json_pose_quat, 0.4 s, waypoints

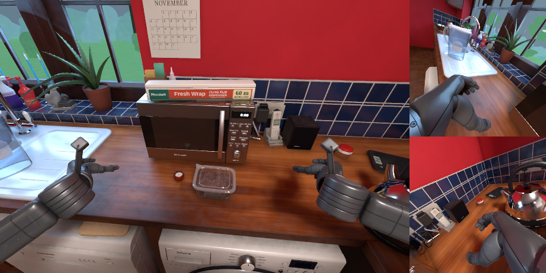R 487 -331 1099, 79 21 -57, 26 -97 0, 60, tips 15 9 125, 23 84 126, 6 84 126, -10 40 66, -21 39 60. L 491 333 1099, 79 -21 -57, -26 -96 0, 76, tips 15 -1 125, 22 -92 126, 4 -92 126, -12 -93 122, -28 -94 107. Base. Head 0 34. Camera 79 0 1495, 82 0 -57, 0 -100 0
{"right": {"position": [0.487, -0.331, 1.099], "rotation": [0.059, -0.880, -0.114, -0.457], "gripper": 0.060, "thumb": [0.015, 0.009, 0.125], "index": [0.023, 0.084, 0.126], "middle": [0.006, 0.084, 0.126], "ring": [-0.010, 0.040, 0.066], "little": [-0.021, 0.039, 0.060]}, "left": {"position": [0.491, 0.333, 1.099], "rotation": [0.060, 0.879, -0.118, 0.457], "gripper": 0.076, "thumb": [0.015, -0.001, 0.125], "index": [0.022, -0.092, 0.126], "middle": [0.004, -0.092, 0.126], "ring": [-0.012, -0.093, 0.122], "little": [-0.028, -0.094, 0.107]}, "base": [0.000, 0.000, 0.000], "head": [0.000, 0.601]}

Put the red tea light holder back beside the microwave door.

{"done": true}
